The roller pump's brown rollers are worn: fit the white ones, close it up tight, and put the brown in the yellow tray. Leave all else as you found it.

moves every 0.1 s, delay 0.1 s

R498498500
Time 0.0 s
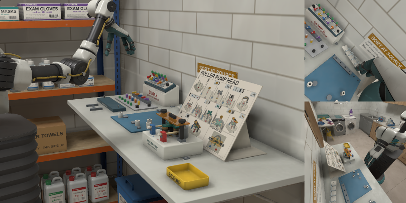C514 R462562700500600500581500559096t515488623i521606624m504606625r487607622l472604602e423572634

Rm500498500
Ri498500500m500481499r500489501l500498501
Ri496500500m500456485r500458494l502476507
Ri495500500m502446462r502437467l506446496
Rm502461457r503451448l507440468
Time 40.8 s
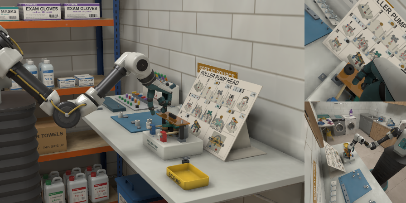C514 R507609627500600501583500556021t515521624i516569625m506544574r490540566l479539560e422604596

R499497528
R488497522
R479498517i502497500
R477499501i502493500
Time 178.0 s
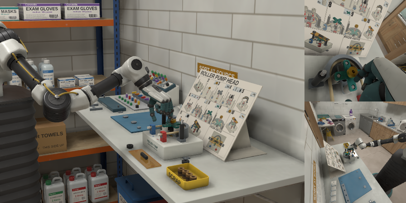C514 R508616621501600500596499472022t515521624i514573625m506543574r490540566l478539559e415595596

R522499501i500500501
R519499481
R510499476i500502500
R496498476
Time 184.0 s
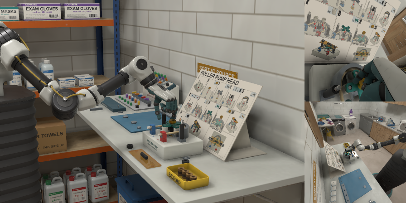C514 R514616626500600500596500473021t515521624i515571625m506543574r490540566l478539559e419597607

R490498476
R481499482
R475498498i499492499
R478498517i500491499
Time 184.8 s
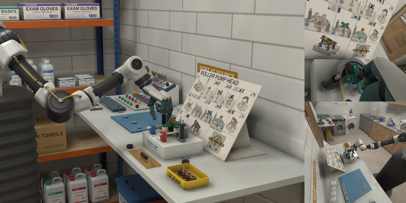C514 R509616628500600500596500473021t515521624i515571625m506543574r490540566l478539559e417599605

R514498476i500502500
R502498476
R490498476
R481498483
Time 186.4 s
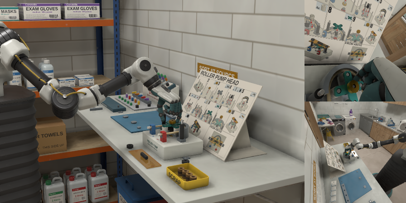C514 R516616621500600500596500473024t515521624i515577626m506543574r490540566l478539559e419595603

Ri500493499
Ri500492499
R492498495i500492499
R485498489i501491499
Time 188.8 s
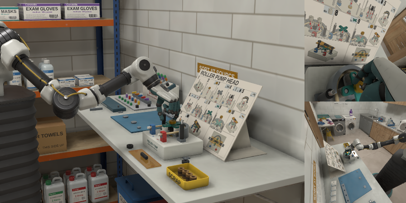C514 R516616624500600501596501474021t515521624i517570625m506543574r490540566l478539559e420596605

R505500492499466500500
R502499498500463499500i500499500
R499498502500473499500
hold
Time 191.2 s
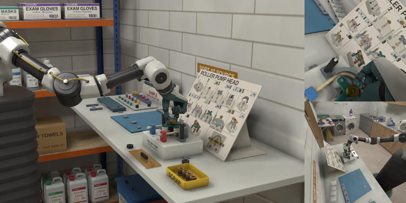C514 R519617620500600500567500574014t515526624i515567626m506543574r490540566l478539559e425581596

Rt500499500i500497499
Rt501512497i502485496m500500499r500500499l501500499
Rt502525491i504473490m500500497r500500497l501500497
Rt503533486i506466484
R498498499499509500500m500500497r500500497l500500497
R498498499499525500500t503533486i506466484m500500497r500500497
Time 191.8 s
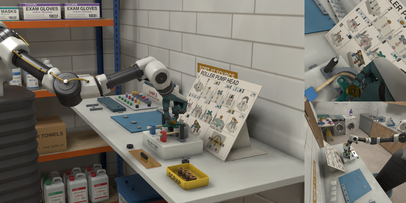C514 R519617620500600500568500573009t516530624i515564625m506543571r490540563l479539557e425581596

R497498499500537500500m500500497l500500498
R498498500500542500500m500500497r500500497l501501498
R498498499500544500500
R498498499499545500500t511532486i504467484m500500497r500500497l500501498
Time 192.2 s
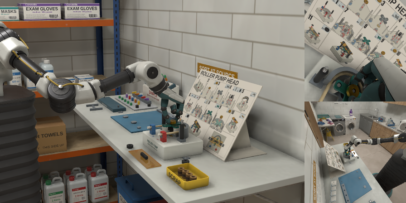C514 R519617620499600500596501529008t510531623i518564625m506543568r491540560l479540554e420586592

R498498499499543500500
R498497499499536500500t512532486m500500497r499501498l500500498
R497497499499528500500
R497498499499525500500
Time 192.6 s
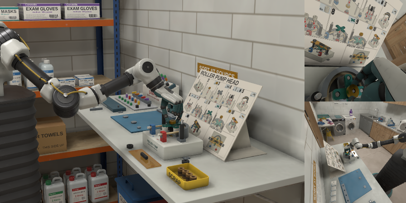C514 R519617620500600501597500475009t510530623i516564625m506543564r490541557l479541552e420594603

R497498499499522500500t512533486m500501499r500501499l500501499
R497497500500493500500
Rt513533486m500502499r500502499
hold
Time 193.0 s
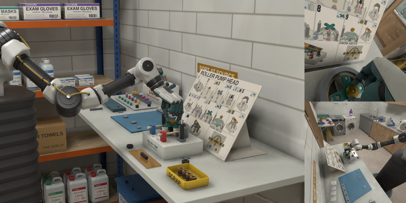C514 R519617620501600500594499466010t512530624i516564625m506544563r490542556l478542551e421596609

hold
hold
R498498501500500500500
Rt511533485i506468485
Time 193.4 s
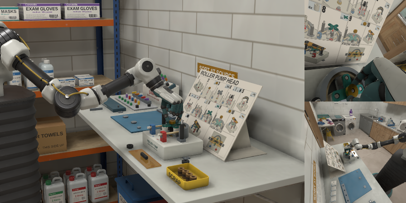C514 R519617620501600500595499468010t513530624i516564625m506545562r490543556l478542551e421595607

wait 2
Rt508524491i504477491
R498497501t502507498i501493498
Rt500499500i500501500
Rt500497500i500503500
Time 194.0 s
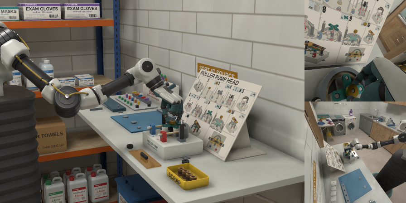C514 R519617620501600500595499468011t513529624i515564625m506545562r490543556l478542551e421595607

Rt501494500i500505500
Rt502481500i500518500m500499505r500498503l500499501
Rt502484500i500517500m500498507r500498506l500498505
Rt501490500i500510500m500498507r500499504l500499504
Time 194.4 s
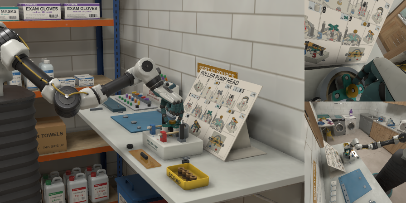C514 R519617620501600500595499468024t514521624i515573626m506545564r490542557l478541551e421595607

Rm500500506r500500502l501499506
Ri500499500m500500505r500500502
R498496500l501499504
R497489499r500500502l500500502
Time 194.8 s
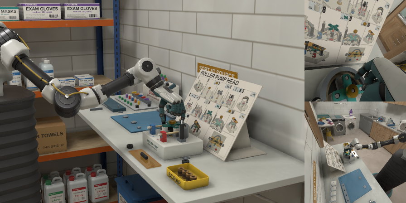C514 R519617620501600500595499468038t515510624i515583626m506544573r490541562l479539558e421595607

R493483495500503501500r500500502
R483484485500509501500r500500502
R472491473500517500500r500500502
R461502462500527500500
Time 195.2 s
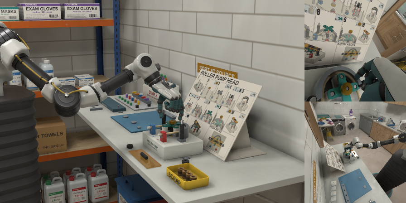C514 R516612617500600500593500463038t515510624i515583626m506543574r490541564l479539560e421593603

R456513458500535500500r500499501
R458526460500538501500
R464536465500537501500
R474538476500529501500
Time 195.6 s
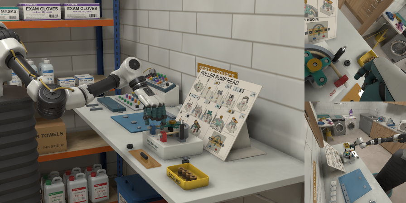C514 R500618601501600501567500426038t515510624i515583626m506543574r490540566l479539560e412589584

R484533485499519501500
R491521493499510501500
R496509498
R498502500500501500500
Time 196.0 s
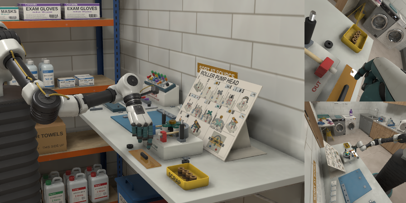C514 R492631594500600500542500409038t515510624i515583626m506543574r490540566l479539560e407593584

hold
hold
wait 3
R500498501
R501498501
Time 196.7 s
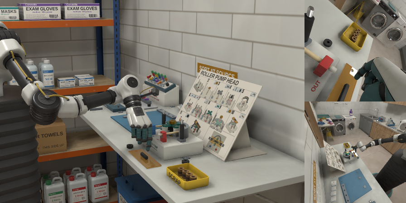C514 R492632594500600500541500409038t515510624i515583626m506543574r490540566l479539560e407594584

hold
hold
R499500501
R498507501
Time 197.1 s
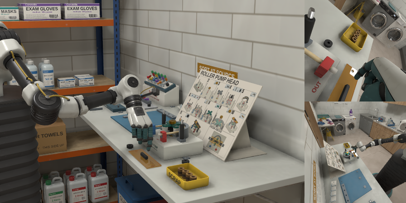C514 R492632594500600500541500409038t515510624i515583626m506543574r490540566l479539560e407594585

R498514502
R498518502
R499517501
R499511501
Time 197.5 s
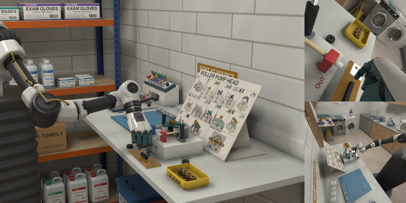C514 R492638594500600500541500409038t515510624i515583626m506543574r490540566l479539560e406597587

hold
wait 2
Rt500505500i500495500
hold
Rt500505500i500495500
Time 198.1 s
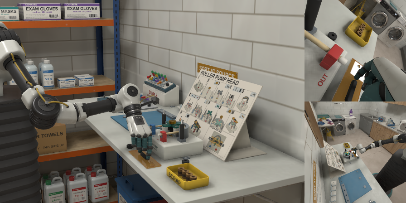C514 R492641594500600500541500409036t515511624i515581626m506543574r490540566l479539560e405599588

Rt500504500i500495500
Rt500499500i500499500
Rt501505500i501494499m500500499l500500499
Rt501512499i501488498m500500497r500500497l500500497
Rt501518497i501483497l501500497
R499493501m500500497r500500497
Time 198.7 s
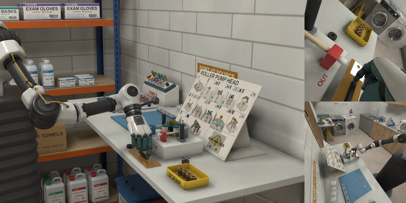C514 R492641594500600500541500409030t515515624i515576625m506543573r490540565l478539558e405599588

R499483501t501518497i502482497m500500497r500500497l501501498
R501470501500497500500m500500497r500500497l501500498
R504457501500492500500m500500497r500500497l500500498
R510446504500486500500m500500497r500500497l500500498
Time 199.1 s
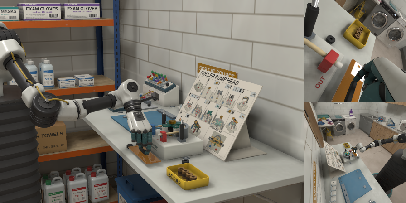C514 R492637594500600500541500409029t515517624i515576625m506544569r490540562l479540556e406596585

R517440507500480500500
R522444509500482500500m500500497r500501498l500501498
R522458511
R522471513
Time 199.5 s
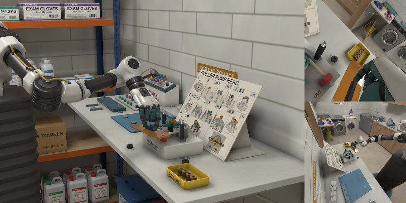C514 R499612596500600500562500422029t515516624i515576625m506544565r491540558l479540553e412580578

R521475514500501500500m500501498r499501499l500501499
R521478518499505500500
R521483524499511500500
R522486532500515500500r500501499
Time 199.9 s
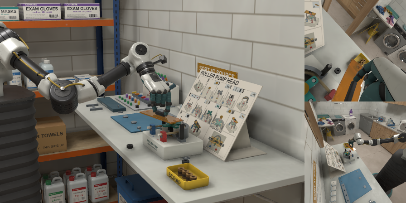C514 R508602601500600500561501421029t515516624i515576625m506544563r490541557l478541552e423588599

R519490535499515500500
R516499538499513499500
R510508533499509499500
R504514520
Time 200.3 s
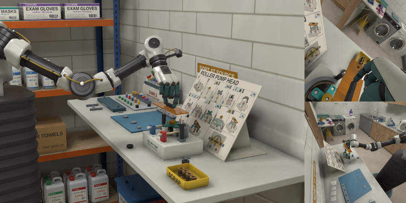C514 R517599615499600501545501411029t515516624i515576625m506545562r490542556l478542551e433584628

R500514507
R499509500
R499503500
hold
